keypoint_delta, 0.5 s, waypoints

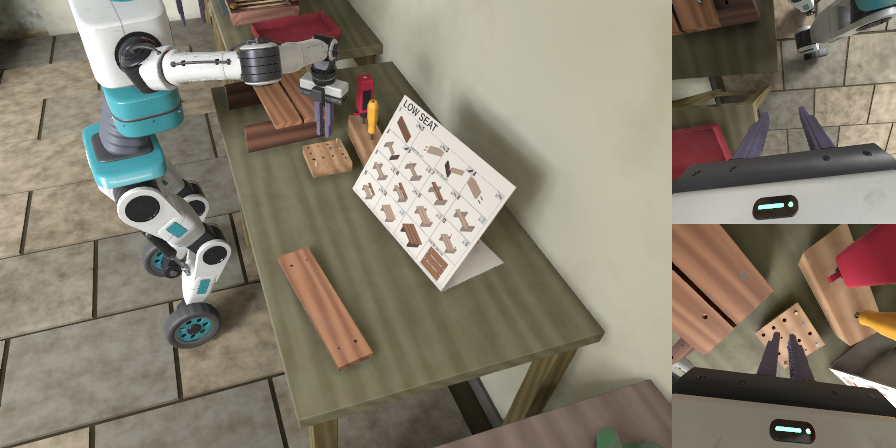R -32 903 1312, 0 100 0, 89 1 -46, 16. L -484 781 1788, 0 100 0, -93 0 -36, 56. Base. Camera 998, 0 70 71, 100 0 0

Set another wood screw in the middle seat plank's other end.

R512517484501500501500500500 L500500500500500500500500500 B500500500
